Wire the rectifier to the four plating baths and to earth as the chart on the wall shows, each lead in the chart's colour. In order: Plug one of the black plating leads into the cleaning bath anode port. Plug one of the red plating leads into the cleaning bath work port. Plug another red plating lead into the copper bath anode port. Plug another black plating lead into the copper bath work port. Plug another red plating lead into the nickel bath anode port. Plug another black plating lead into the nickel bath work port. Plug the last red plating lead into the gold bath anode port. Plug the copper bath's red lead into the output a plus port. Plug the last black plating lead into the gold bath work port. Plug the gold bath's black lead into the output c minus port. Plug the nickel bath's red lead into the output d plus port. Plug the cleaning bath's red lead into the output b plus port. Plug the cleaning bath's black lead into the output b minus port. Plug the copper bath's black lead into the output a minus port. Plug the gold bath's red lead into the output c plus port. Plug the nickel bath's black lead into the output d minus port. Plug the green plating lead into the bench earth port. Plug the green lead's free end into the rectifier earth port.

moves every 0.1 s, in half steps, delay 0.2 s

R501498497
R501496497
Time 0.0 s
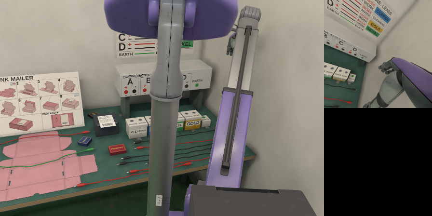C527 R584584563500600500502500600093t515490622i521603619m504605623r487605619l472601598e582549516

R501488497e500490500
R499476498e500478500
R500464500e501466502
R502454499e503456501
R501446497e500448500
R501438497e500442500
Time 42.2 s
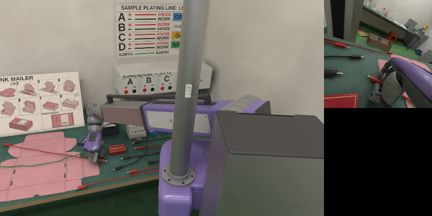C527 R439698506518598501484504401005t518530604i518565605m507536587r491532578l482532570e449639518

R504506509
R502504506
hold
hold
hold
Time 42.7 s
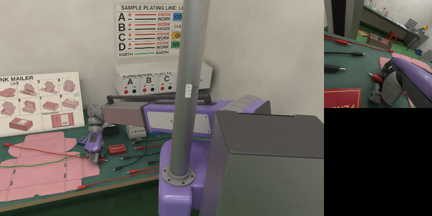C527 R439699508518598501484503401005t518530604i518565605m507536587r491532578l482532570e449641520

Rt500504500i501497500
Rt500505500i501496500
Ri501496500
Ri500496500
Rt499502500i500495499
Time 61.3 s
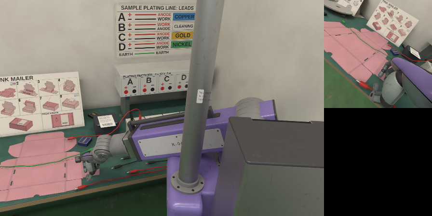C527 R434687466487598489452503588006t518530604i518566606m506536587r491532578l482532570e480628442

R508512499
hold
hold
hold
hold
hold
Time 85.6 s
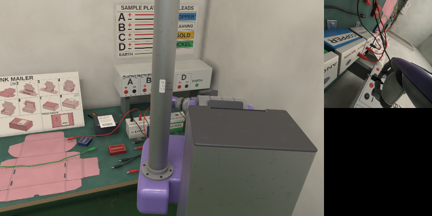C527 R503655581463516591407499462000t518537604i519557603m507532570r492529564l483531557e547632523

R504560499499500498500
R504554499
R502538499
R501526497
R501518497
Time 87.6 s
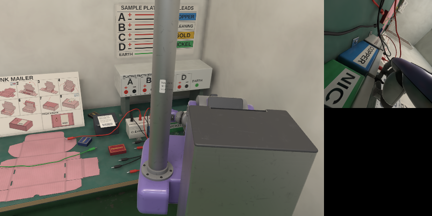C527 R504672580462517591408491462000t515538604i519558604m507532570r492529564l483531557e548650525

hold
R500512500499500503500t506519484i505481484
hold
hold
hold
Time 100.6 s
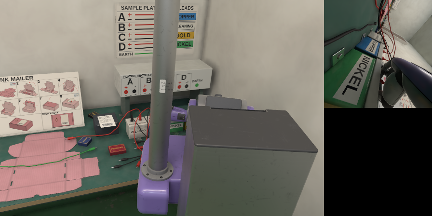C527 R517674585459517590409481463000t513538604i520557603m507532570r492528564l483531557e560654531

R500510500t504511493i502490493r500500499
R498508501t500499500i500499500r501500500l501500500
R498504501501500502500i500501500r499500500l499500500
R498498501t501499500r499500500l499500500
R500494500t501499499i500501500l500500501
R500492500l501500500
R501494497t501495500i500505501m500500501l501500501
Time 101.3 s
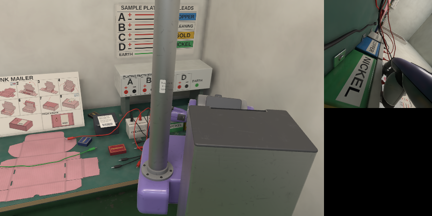C527 R517674585459517590409481463000t512536605i519558603m507532570r492528565l482531556e560654531

Rt503493500i499508502m500501508r500500503l500500506
R503496492t505493500m500502509r500502509l500500505
R506492489t504498500i499503501m499502509l500501509
R511488479t502501500m499503508r500501505l500501505
R517482472501500497500i500499500m499502507r500501505l500502507
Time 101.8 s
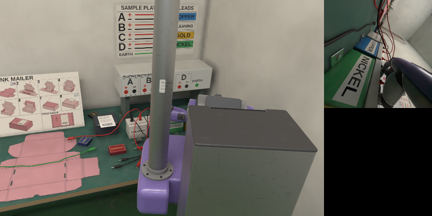C527 R517673585459517590409481463007t516528604i518566605m507534577r492529571l482531561e561653530

R529482469502494489500i500499500m500501503r500501503l500501506
R540482471503488480500m500501503r500501503l500500504
R555490481505480468500l500500502
R565498490505474457500l500501501
R574504501505468447500m500500502l500501501
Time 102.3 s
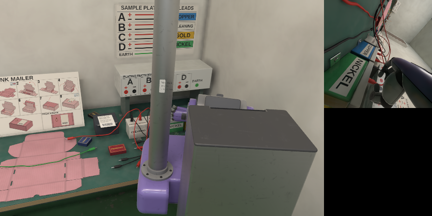C527 R524670578457519588410490458006t517530604i518565605m506536585r492531577l482532570e567645526

R578508508503464441500
R580510512499460438500
R578510513495460438500
R575510511491462437500
R573510512488462436500
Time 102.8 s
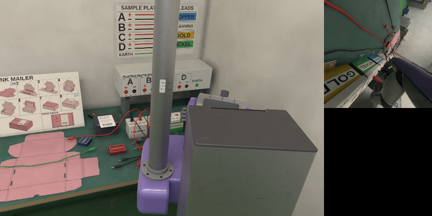C527 R541672578446539574431529434006t517530604i518565605m506536587r492531578l482532570e580631539

R572508513486462437500
R570508514482462436500
R569508512479464435500
R565510513475466437500
R565510513473468437500
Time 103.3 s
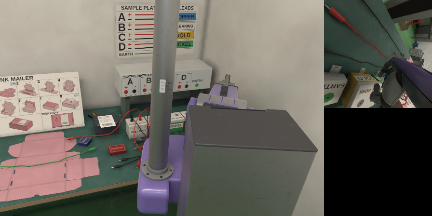C527 R559676580454573551475545414006t517530604i518565605m506536587r492531578l482532570e578618556

R563510514472470438500
R563510512472472438500
R559514514470472439500
R551524510473478446500
R542532509476482454500
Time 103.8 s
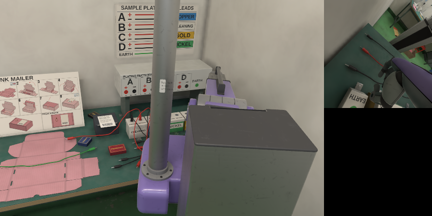C527 R576680582488596524519526405006t517530604i518565605m506536587r492531578l482532570e568620573

R527540504483488468500
R519540504489492478500
R509534501
R502524499
R499512498
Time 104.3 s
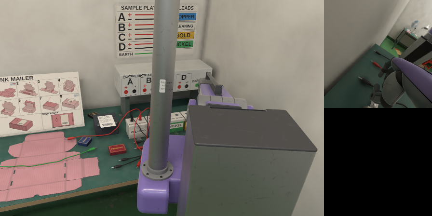C527 R585688583514599509535504406006t517530604i518565605m506536587r492531578l482532570e562632579

hold
hold
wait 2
R504504500
R511510500500502500500
R516518502
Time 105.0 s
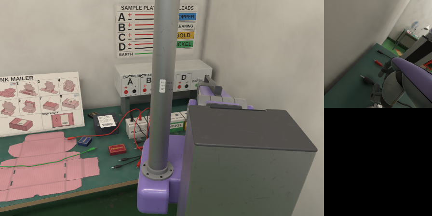C527 R585691583515598509535503406006t517530604i518565605m506536587r492531578l482532570e562634580

R520522503
R518522502502502499500
R513520499
R506518500
R502516499
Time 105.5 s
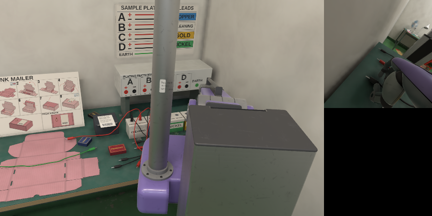C527 R589696584515598509533504406006t517530604i518565605m506536587r492531578l482532570e565639581

R500510500
R499506498
hold
hold
hold
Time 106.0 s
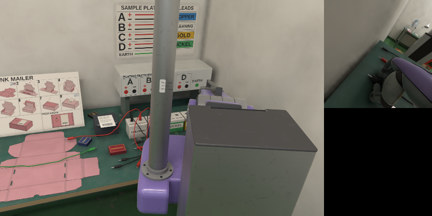C527 R589699584516598509533504406005t517530604i518564605m506536587r492531578l482532570e566641581

Rt501504500i500497500
Rt500505500i500496500
Ri500496500
R502500499t500503499i500495499
hold
Rt501500498i501497498
Rt501508495i502491495m500499497r500499497l501499498
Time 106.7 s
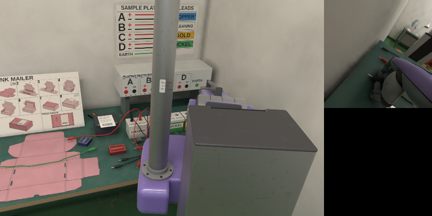C527 R589699584515598509533504406000t517535604i519560604m506536587r492531578l482532570e566641581

Rt502515491i503485490m500498496r500499496l501499496
R499494498t502517490i503484489m500498496r500499496l502499496
R499488498t502518490i503483488m500498496r500499496l502500496
R499474496t502520488i503483488m500498496r500499496l502500496
R498456494m500499496r500499496l501499496
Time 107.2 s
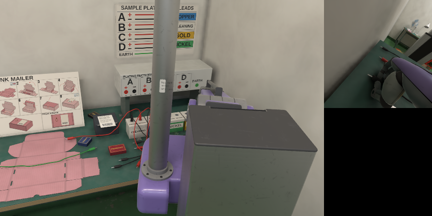C527 R589699584515598509533504406000t518536603i520557603m506534583r492530574l483531566e566641581

R488438485501500504500t503520486m500499496r500499496l501499496
R473426470503498507500i503484489m501499496r500499496l500499496
R453426452507498512500m501499496r500499496
R432434436512500519500m500499496r500499496l500500498
R415444430520504529500
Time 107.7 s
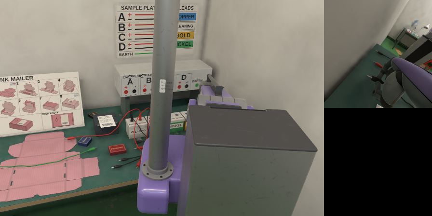C527 R585686581512599511534506406000t517537605i520556603m507532577r492529569l484530560e563627574

R407450431524508540500m500500497r500500497l500501499
R405454443528514549500
R410456458531518557500
R420460476532524560500t504519485m500501498r500501498l501500500
R427464490531528563500
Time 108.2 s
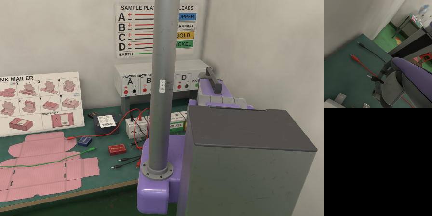C527 R563673566485594529522532408000t517537605i520557603m507532572r492528566l483531557e559611549

R436468506527532564500
R443470518526536567500
R450474526522538567500
R453476533520538567500
R455478539517538566500
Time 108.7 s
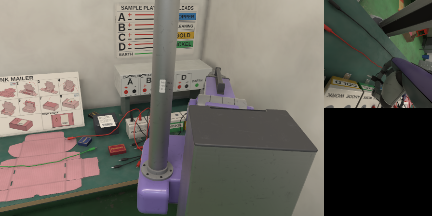C527 R545664567455568558476553419000t517537605i520557603m507533571r493529565l484531557e568610536

R459478544515540565500
R461480549510542565500
R463480555508542565500
R468482555507538562500
R471484552505534556500
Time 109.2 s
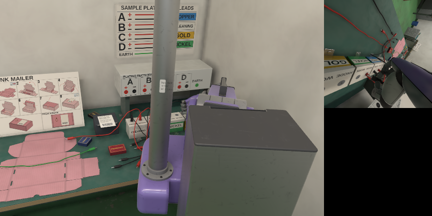C527 R534658578451534580428535441000t517537605i520557603m507533571r493529565l484531557e571622532

R477488541502526544500
R484492530502520533500
R494496517502512521500
R498498507
hold
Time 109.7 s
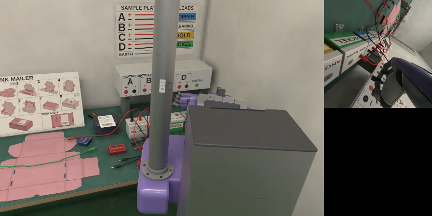C527 R528654589461515591408504460000t517537605i520557603m507533571r493529565l484531557e568632532

Rt504520484i503484489m500500499r499500498
hold
hold
R500514500497502503500
R500532500496502506500
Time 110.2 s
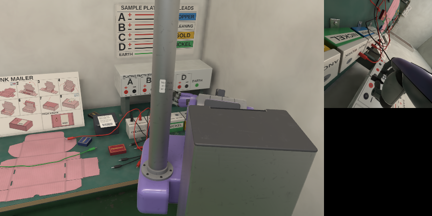C527 R528654590462514591408502461000t518537604i519557603m507533570r492529565l483531557e568633532

R500552500493500509500
R499560498493500509500
R500552500494500507500
R499540498497500503500
R502528499
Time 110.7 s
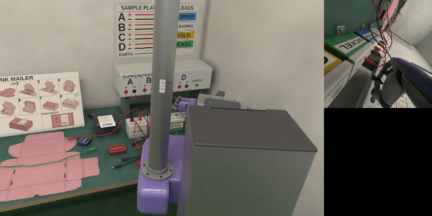C527 R528664590462516591408495462000t519537604i519557604m507533570r492529564l483531557e568643534

R501520497
R502512499
R499510498
hold
R500508500
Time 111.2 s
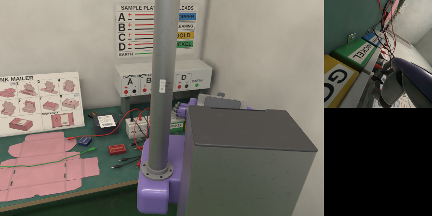C527 R528669590462516591408494462000t518537604i519557604m507533570r492529564l483531557e568647534

hold
hold
R501496502
R501486502
R501476502500500500500
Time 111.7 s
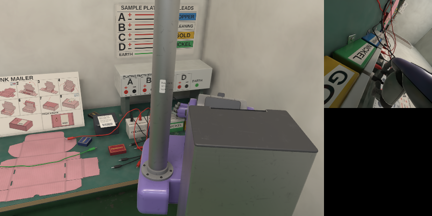C527 R528669590462517591408494462000t517537604i519557604m507533570r492529564l483531557e568647534

R500472500
R501480497
R501490497
hold
hold
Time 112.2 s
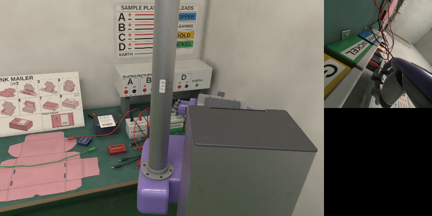C527 R528665590462517591408494462000t519537604i519557604m507533570r492529564l483531557e568643534

hold
R502504499500500496500
R502508499502500489500
R503512497502500484500
R503512497502500482500
R503514497501500487500
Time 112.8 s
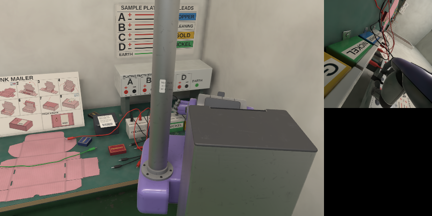C527 R528666590462518591407498462000t519537604i519557604m507533570r492529564l483531557e568643533

R502512499501500491500
R500512500
R499510498
hold
hold
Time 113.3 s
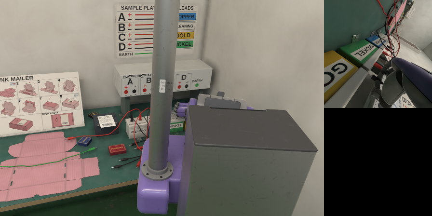C527 R528669590464520591408506462000t518537604i519557604m507533570r492529564l483531557e567643533

hold
R501500502
R501494502
R499492503
R497492503
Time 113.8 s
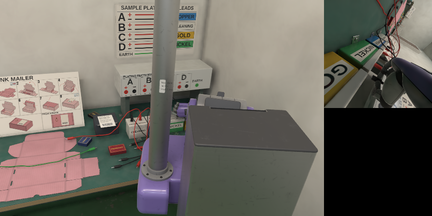C527 R528669589464520591408507462000t518537604i519557604m507533570r492529564l483531557e567642533

R496498501
R498504501
R500508500
R502508499
hold
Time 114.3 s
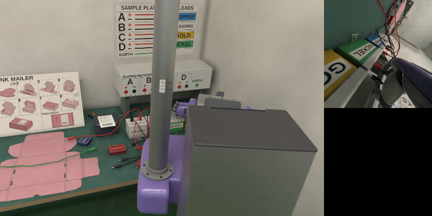C527 R527669590464520591408506462000t519537604i519557604m507533570r492529564l483531557e566643534

hold
hold
R502500499504500505500
R504500499505500509500
hold
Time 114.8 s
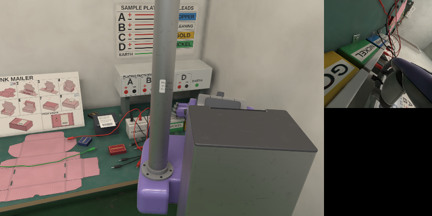C527 R528670590464520591408506462000t519537604i519557604m507533570r492529564l483531557e567643534

hold
hold
R502504499500500504500t502521483i504482488
R502510499498500507500t502521482i504482487
R500514500497500508500
